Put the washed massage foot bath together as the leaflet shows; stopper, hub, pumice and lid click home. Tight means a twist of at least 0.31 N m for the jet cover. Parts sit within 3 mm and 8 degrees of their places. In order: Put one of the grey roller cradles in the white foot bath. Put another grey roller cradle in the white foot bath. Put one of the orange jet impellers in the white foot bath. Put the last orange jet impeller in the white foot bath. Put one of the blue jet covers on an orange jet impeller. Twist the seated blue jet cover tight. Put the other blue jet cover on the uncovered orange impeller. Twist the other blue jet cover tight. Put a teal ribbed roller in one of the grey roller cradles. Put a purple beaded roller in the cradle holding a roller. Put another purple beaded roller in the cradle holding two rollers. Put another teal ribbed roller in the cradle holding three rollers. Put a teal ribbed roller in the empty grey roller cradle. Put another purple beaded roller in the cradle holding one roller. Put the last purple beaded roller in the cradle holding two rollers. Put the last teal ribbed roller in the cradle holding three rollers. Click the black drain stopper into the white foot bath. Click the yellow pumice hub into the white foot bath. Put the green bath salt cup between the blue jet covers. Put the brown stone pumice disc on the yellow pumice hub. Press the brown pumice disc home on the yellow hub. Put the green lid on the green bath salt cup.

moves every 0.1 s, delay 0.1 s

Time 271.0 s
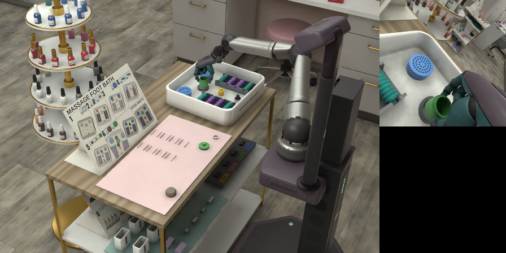C537 R519853806500600500403500523025t515519624i515571625m507545563r490542556l478542551e618789753

hold
hold
hold
R500498498
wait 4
R500500499
R499501499501500499500
R498503499
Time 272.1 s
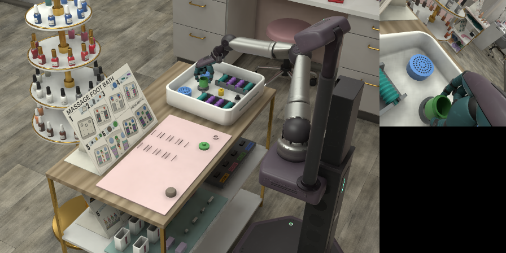C537 R519853806500600500403500523025t515519624i515571625m507545563r490542556l478542551e618789753

R499504499
R500505499
R500506498501500500500e501505502
R500506498
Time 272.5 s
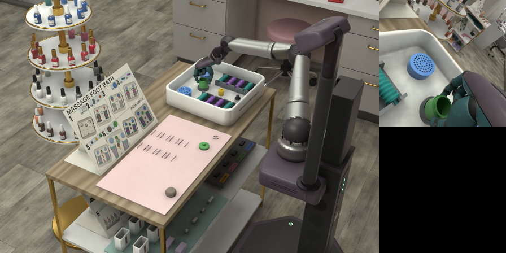C537 R518855806501600501403501522025t515519624i515571625m507545563r490542556l478542551e618789753

R500505499
R501505499
R501506499
R501506498t503515497r500501500
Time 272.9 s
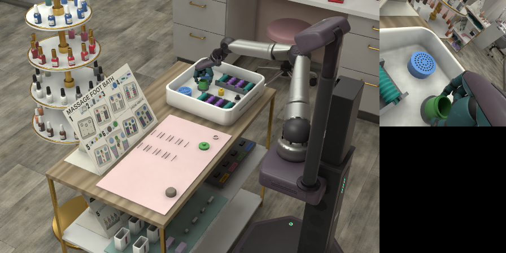C537 R518856806501600501403500523024t514519624i515571625m507545563r490542556l478542551e618790754

hold
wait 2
R500499499t501511499i501488498
Rt500504500i500496500
R500498499t500499500i500501500
